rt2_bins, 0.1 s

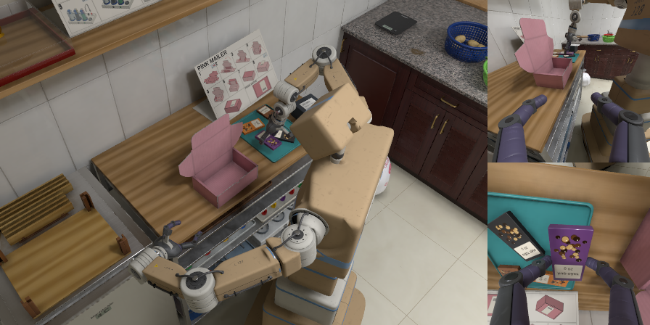R 373 -354 77, 29 -10 -95, 34 94 0, 50, tips 0 -34 146, 0 33 146. L 420 244 167, -10 -95 -31, -99 10 0, 70, tips 0 44 146, 0 -43 147. Base. Camera -117 958 1484, 28 -60 -75, -91 -42 0

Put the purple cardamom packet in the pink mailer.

0 127 137 134 128 128 155 183 128 128 128 128 128 128 128 128 128 128 128 128 113 128 128 128 128 128 128 128 128 128
